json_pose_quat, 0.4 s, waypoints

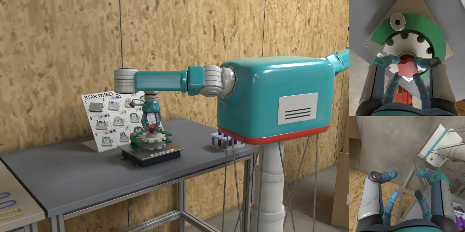R 280 -402 1002, 0 -1 -100, 20 98 -1, 56, tips 0 -35 123, 34 0 123, 0 35 123, -34 0 123. L 415 357 1001, -1 0 -100, 97 24 -1, 38, tips 0 26 123, 27 0 123, 0 -25 123, -25 0 123. Base. Camera -1125 1016 1494, 86 -44 -25, -45 -89 0
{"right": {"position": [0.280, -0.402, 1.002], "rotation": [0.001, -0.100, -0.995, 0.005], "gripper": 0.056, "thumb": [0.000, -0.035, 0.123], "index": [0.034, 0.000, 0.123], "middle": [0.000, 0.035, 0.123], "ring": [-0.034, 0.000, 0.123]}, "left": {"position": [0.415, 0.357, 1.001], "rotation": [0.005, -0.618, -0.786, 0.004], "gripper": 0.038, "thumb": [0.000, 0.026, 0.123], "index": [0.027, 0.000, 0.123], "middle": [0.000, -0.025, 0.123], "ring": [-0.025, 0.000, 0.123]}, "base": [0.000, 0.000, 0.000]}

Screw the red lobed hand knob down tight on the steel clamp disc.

{"right": {"position": [0.281, -0.402, 1.002], "gripper": 0.055, "index": [0.035, 0.000, 0.123], "middle": [0.000, 0.034, 0.123], "ring": [-0.034, 0.000, 0.124]}, "left": {"position": [0.414, 0.357, 1.001], "rotation": [0.003, -0.886, -0.464, 0.004], "gripper": 0.020, "thumb": [0.000, 0.006, 0.115], "index": [-0.001, 0.000, 0.110], "middle": [0.000, 0.000, 0.110], "ring": [0.000, 0.000, 0.110]}}
